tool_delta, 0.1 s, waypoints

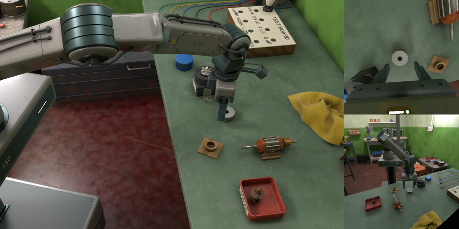R 152 767 758, 0 100 1, -10 1 -99, 68. Camera 809, 1 73 69, 100 -2 0

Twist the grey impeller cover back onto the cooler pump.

R516497506
